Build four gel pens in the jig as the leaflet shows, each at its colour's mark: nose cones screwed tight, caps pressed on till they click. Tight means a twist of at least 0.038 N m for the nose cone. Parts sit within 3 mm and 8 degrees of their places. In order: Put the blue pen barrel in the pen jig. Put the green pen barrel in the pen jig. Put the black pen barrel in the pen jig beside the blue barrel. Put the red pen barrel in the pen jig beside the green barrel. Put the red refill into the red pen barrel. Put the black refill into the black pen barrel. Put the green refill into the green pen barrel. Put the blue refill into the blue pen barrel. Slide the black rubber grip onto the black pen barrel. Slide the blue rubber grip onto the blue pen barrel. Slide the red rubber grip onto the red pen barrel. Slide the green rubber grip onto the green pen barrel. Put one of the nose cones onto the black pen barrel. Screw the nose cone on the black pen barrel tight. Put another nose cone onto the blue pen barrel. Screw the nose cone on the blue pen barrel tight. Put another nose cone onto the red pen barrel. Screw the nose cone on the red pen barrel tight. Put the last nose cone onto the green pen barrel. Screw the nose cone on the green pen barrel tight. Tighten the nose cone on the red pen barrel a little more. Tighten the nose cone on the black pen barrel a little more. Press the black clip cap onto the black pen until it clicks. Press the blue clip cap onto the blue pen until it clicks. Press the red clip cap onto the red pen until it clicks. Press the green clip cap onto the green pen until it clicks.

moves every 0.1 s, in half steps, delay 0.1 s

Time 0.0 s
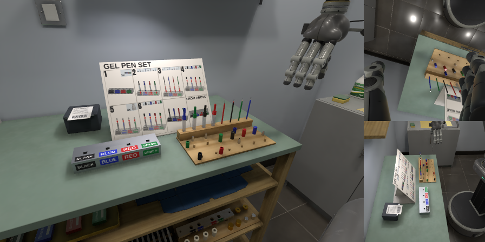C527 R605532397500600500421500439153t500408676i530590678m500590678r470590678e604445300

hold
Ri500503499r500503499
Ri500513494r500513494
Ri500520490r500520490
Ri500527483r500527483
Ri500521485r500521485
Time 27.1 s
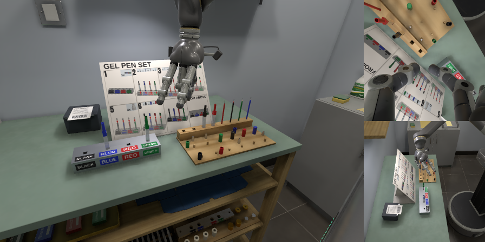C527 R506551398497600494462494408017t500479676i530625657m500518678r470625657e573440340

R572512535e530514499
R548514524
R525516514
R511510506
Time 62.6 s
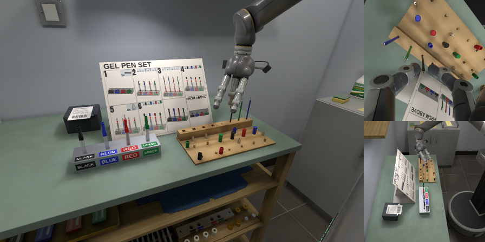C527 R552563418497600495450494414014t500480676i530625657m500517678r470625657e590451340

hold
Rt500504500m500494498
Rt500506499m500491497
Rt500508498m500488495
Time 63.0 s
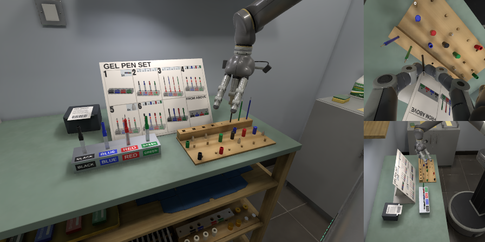C527 R552563418497600495450494414002t500485677i530625657m500510677r470625657e590451340

Rt500510497m500485494
Rt500511496m500484492
Rt500512495
hold
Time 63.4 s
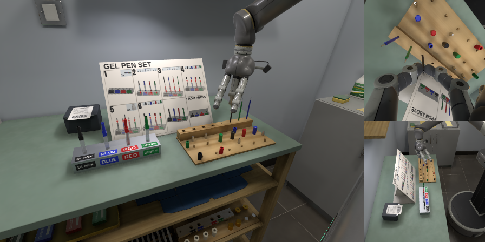C527 R552563418497600495450494414000t500486677i530625657m500509677r470625657e590451340

hold
R500488500
R500474500e506492494
R500460500
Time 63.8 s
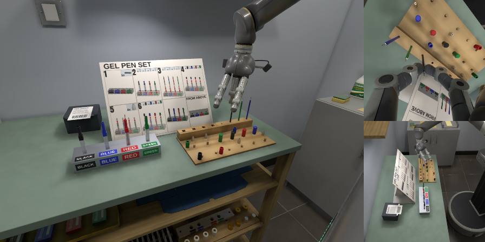C527 R552562418497600495450494414000t500487677i530625657m500509677r470625657e590450340

R498452499
R488448493
R471448486
R446448477
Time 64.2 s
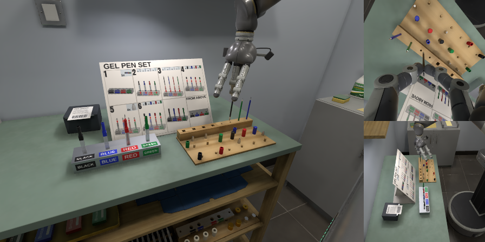C527 R550551417497600495450495414000t500487677i530625657m500509677r470625657e590445337

R427452471
R416458465e474470493
R413460463
R413464463
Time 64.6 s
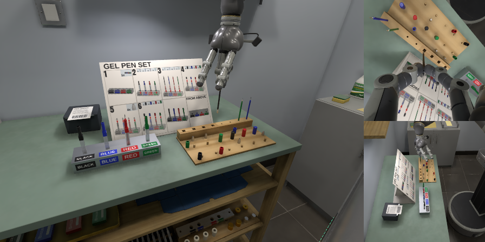C527 R536542411498600495450495414000t500487677i530625657m500509677r470625657e585437335

R409468461
R409472461
R411472462e463486500
R409474461e465490501
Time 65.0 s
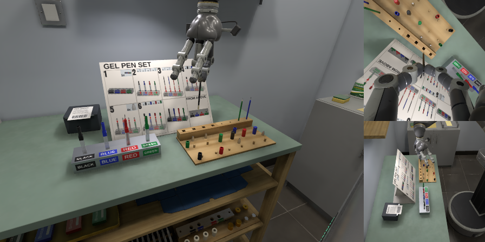C527 R514534401498600495450495414000t500487677i530625657m500509677r470625657e577431333

R409476461
R407476462
R407478462499500502500
R409480461
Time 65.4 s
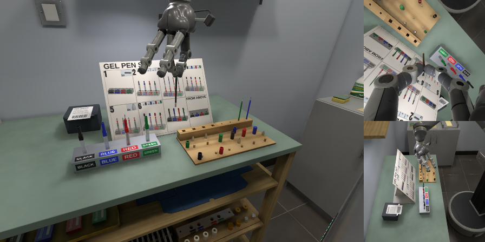C527 R494528392498600495450495414000t500487677i530625657m500509677r470625657e567428334

R411480462e452498503
R408482460e450502504
R406486459e445504504
R405486461e443506505
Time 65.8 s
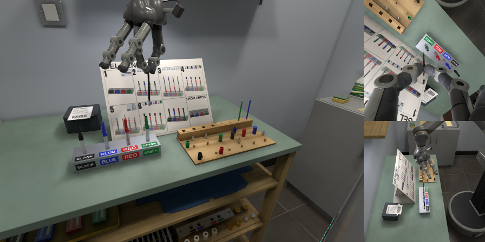C527 R473524384497600495449494414000t500487677i530625657m500509677r470625657e556428334

R407488462e441508504
R408492460e437510502
R406498459e436514501
R406502459e432518499
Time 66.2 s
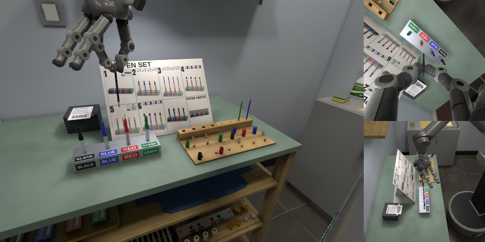C527 R455522376497600495449494414000t500487677i530625657m500509677r470625657e542430335

R409508461e432522499
R418520466e438528500
R431530471e447528501
R460532482e469522503
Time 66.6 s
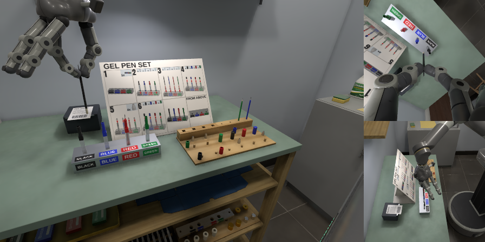C527 R433525367498600494449494414000t500487677i530625657m500509677r470625657e526435335

R483526493e488514505
R498514499e500506504
hold
hold
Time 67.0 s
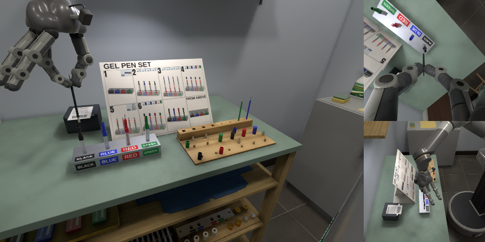C527 R430530365497600495449494414000t500487677i530625657m500509677r470625657e522438335

hold
R498500495503500499500
R494502490504500497500
R493504487504500497500
R495506488504500497500
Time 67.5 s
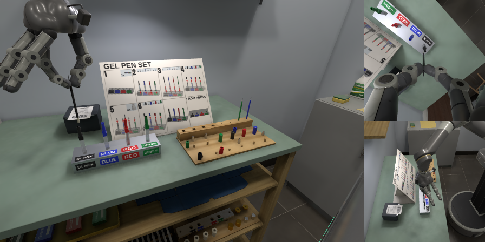C527 R429530364498600496449496414000t500487677i530625657m500509677r470625657e521438335

R498508492504500497500
R499510497
R500510500
R502508501
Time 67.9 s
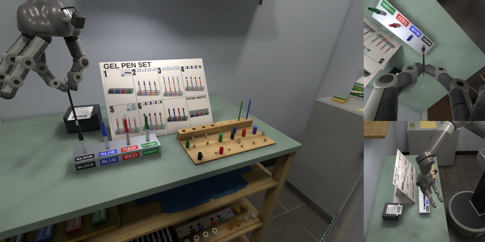C527 R428532362499600499449499414000t500487677i530625657m500509677r470625657e520437334

hold
hold
hold
R500506500
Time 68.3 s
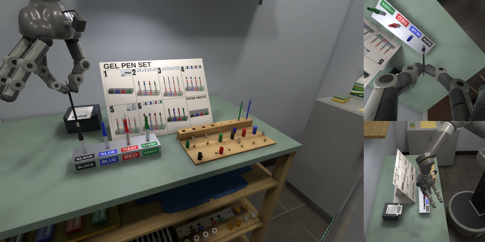C527 R428533362500600498449498414000t500487677i530625657m500509677r470625657e520438334

R500516500
R500524500
R500530500
R500538500
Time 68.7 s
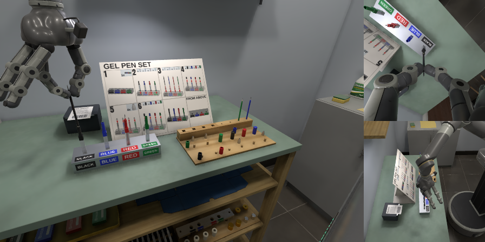C527 R428537362500600499449499414000t500487677i530625657m500509677r470625657e519439335

R500546500
R500554500e498528515
R501560498e498534517
R500556500
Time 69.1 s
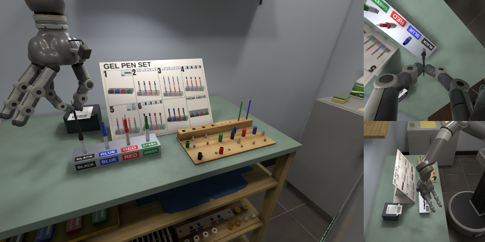C527 R428548362500600498449498414000t500487677i530625657m500509677r470625657e518444337

R500550500
R500536500
R500522500
R500508500
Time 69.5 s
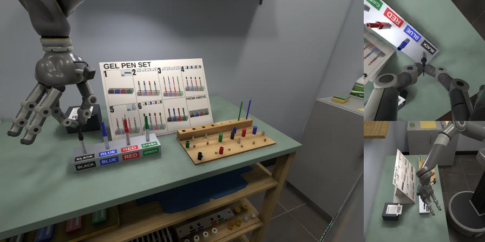C527 R428558362500600498449498414000t500487677i530625657m500509677r470625657e516450339

hold
hold
hold
Rt500500499m500498499
Rt500501500m500499500
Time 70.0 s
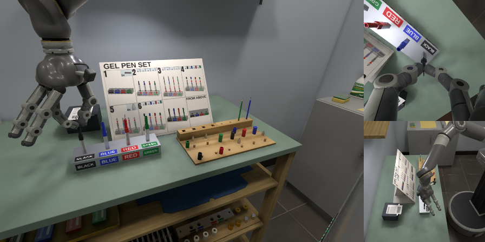C527 R428558362499600499449498414000t500486677i530625657m500509677r470625657e516450339

Rt500499500m500501500
R500498500t500498500m500502500
R500488500t500497500m500503500
R502476501t500494499m500506500
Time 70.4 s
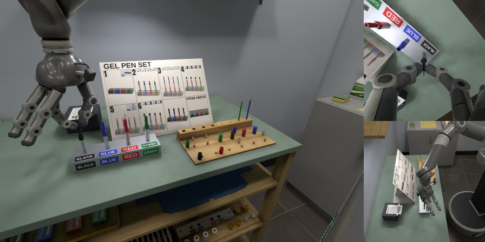C527 R428558362500600498449498414005t500484677i530625657m500512677r470625657e516450339

R506466501t500496499
R515462506m500503501
R539470517
R564478529m500501501e557476509
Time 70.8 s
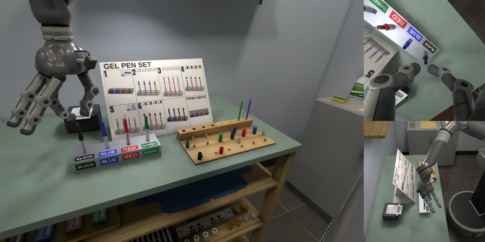C527 R431551363499600499449499414014t500480676i530625657m500517678r470625657e519446338

R583484537e571478512
R591486541497502501500
R594490541t500501500
R592492540
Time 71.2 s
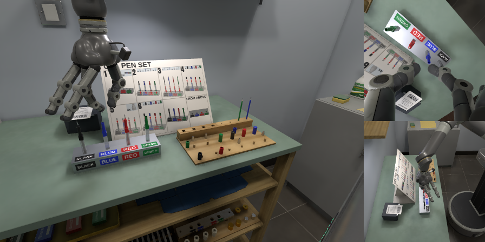C527 R449547372499600498449498414015t500480676i530625657m500517678r470625657e533440340

R594494541500502500500
R593494542e567488498
R593494542498502499500e564494499
R593496542e561494497
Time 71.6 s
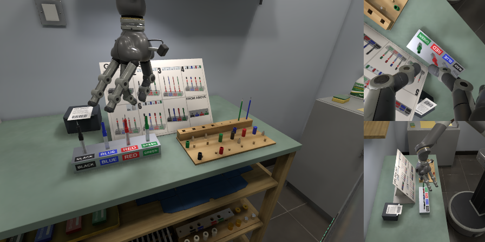C527 R470546381498600498448497415014t500481676i530625657m500517678r470625657e549436340

R592496540498502499500
R592496540
R593498542498502499500
R593500542e554502493
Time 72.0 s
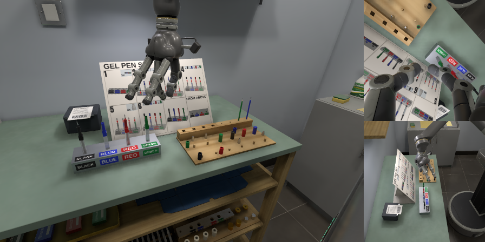C527 R491545390498600497447497415014t500481676i530625657m500517678r470625657e562434339

R594500541500502500500e554506493
R594500541499502502500
R591500541
R591502541498502499500
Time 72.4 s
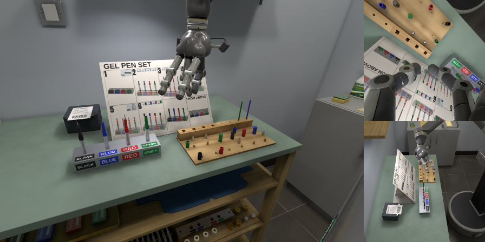C527 R512545400497600496446495416014t500481676i530625657m500517678r470625657e574435337

R593504542
R594504541500502500500e540516497
R594506541500502500500e540520497
R594508541e532520500
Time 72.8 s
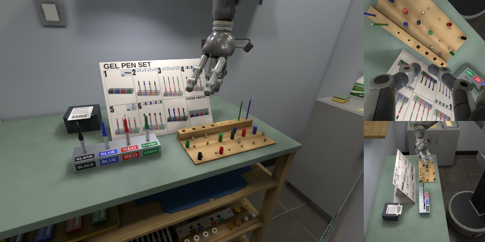C527 R532546409497600495445494416014t500481676i530625657m500517678r470625657e583438336

R591510541500502500500e529522502
R590512540e526524503
R584518537e522528505
R572522531e518530508
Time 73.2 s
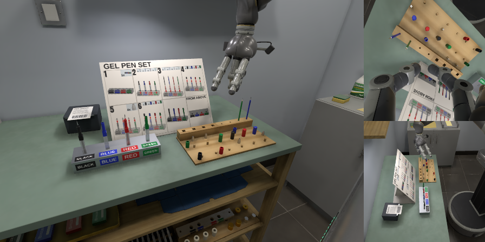C527 R553548418496600495445494417014t500481676i530625657m500517678r470625657e590443336

R547522522
R524520511
R510512503
hold
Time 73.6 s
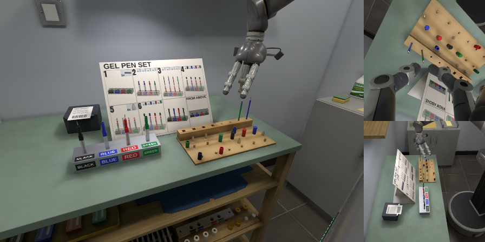C527 R562553422496600495444494417014t500481676i530625657m500517678r470625657e593448338

hold
hold
R496508498
R496518498
R496526498
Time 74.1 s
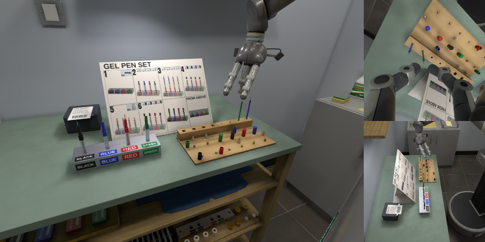C527 R562554422497600495444494417014t500481676i530625657m500517678r470625657e593449338

R497530501
R498528499
R500526500
R500520500
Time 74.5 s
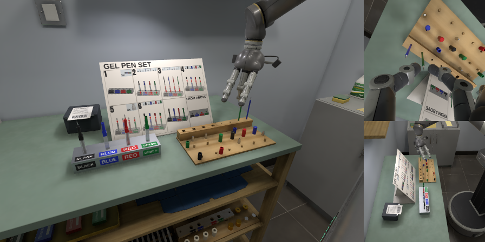C527 R561560422497600495444494417014t500481676i530625657m500517678r470625657e593452339

R500516500
R501508498
hold
hold
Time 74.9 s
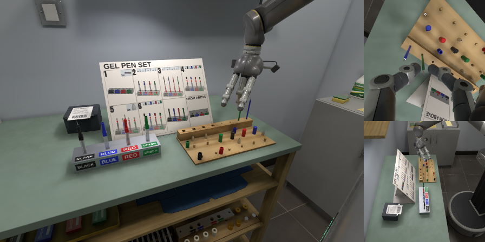C527 R561564422497600495444494417014t500481676i530625657m500517678r470625657e593454340

hold
Rt500507500m500489497
hold
R500500500
Rt500504500m500493498
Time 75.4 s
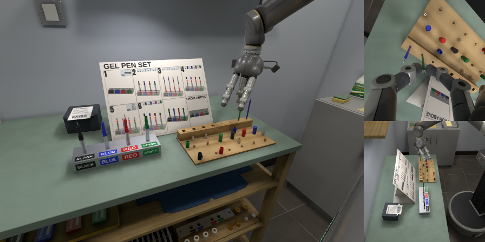C527 R561563422497600495444494417003t500484676i530625657m500511677r470625657e593453340

Rt500506498m500490496
Rt500508498m500486495
Rt500509496m500485493
Rt500511495m500484492
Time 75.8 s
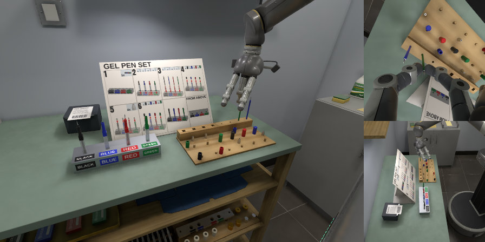C527 R561563422497600495444494417001t500485677i530625657m500509677r470625657e593453340

Rt500512494m500483492
hold
hold
R500486500
R500472500
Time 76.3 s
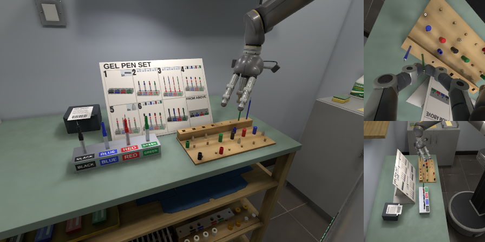C527 R561563422497600495444494417000t500486676i530625657m500509677r470625657e593454340

R500460500
R496454498e500480491
R485454494
R469460485
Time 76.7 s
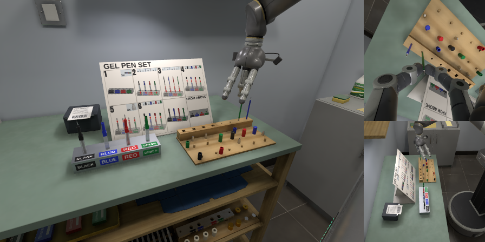C527 R561556422497600495444494417000t500486676i530625657m500509677r470625657e593449338

R443464475
R421466465
R411470462e473468494
R408472460e472474496
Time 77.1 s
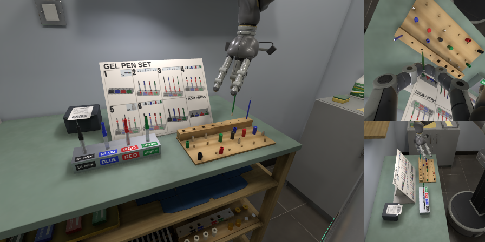C527 R550547416497600496444495417000t500486676i530625657m500509677r470625657e589442336

R408476460e470474497
R406476459e464476499
R407476458e464478499
R407478458e463482500
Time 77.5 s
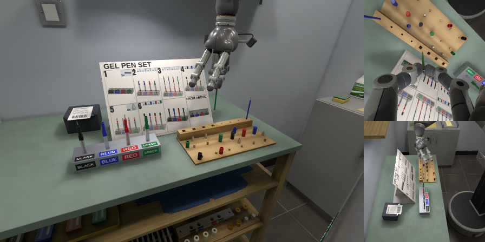C527 R529542408497600496444495417000t500486676i530625657m500509677r470625657e583436335

R406478459e460484503
R406480459e457486504
R406480459e455488503
R407482458e455490503
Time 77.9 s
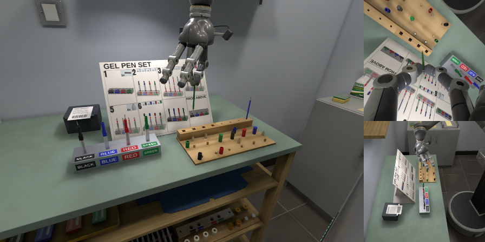C527 R508537398497600496444495417000t500486676i530625657m500509677r470625657e574431335

R409480459e452492503
R408480460e451494502
R411482462e452498503
R423486466
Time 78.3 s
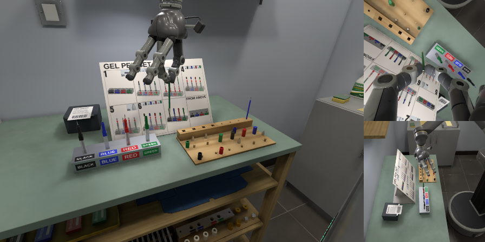C527 R488533389497600495444494417000t500486676i530625657m500509677r470625657e563429335

R445490476
R468494484
R488496493
R496498498
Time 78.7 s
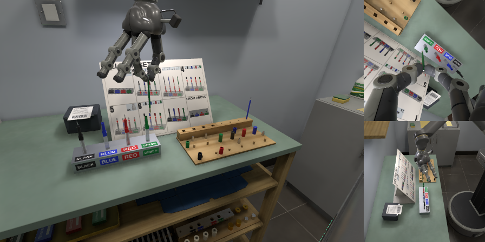C527 R475530383497600495444495417000t500486676i530625657m500509677r470625657e555429335

hold
hold
R497502496
R493502492
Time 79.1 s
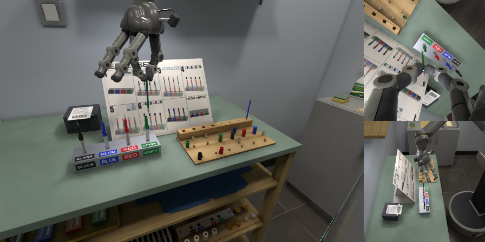C527 R474530383497600495444494417000t500486676i530625657m500509677r470625657e555429335

R491506491
R493508492
R496510495
R498510499
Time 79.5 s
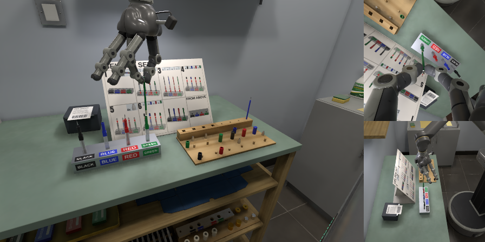C527 R472531381497600495444494417000t500486676i530625657m500509677r470625657e554429335

R500508500
R500506500
hold
hold
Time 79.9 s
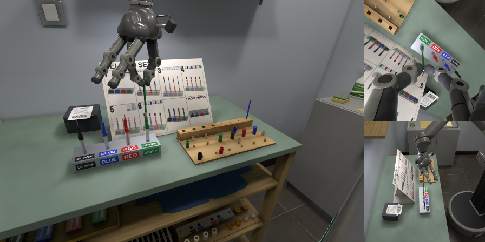C527 R472533381497600495444494417000t500486676i530625657m500509677r470625657e554430336

R500500500
hold
R500502500
R500508500
R500514500
R498522499
R498530499
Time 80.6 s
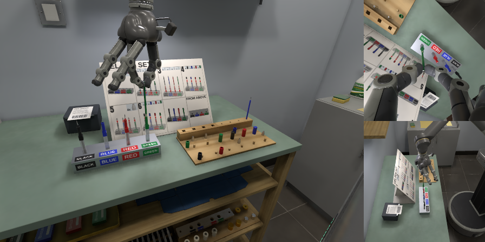C527 R472535381497600495444494417000t500486676i530625657m500509677r470625657e554431336

R501538498
R501546498
R500554500e498530520
R500560500e499534522
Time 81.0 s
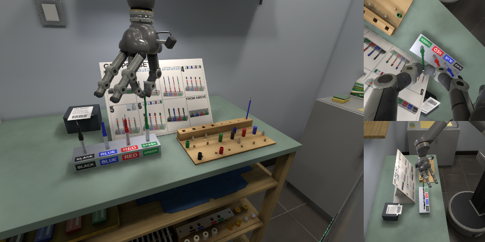C527 R472543381497600495444494417000t500486676i530625657m500509677r470625657e553434339

R502558501e497530519
R500550500e494526515
R501536498
R500520500
